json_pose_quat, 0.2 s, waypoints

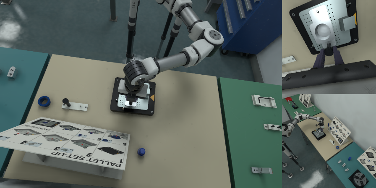R 761 -104 102, -1 0 -100, 9 100 0, 25. Base. Camera 1048 -115 777, -42 7 -90, -8 99 11
{"arm": {"position": [0.761, -0.104, 0.102], "rotation": [0.004, -0.043, -0.999, 0.000], "gripper": 0.025}, "base": [0.000, 0.000, 0.000]}

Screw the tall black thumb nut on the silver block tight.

{"arm": {"position": [0.763, -0.103, 0.102], "rotation": [0.000, -0.296, -0.955, -0.001], "gripper": 0.000}}
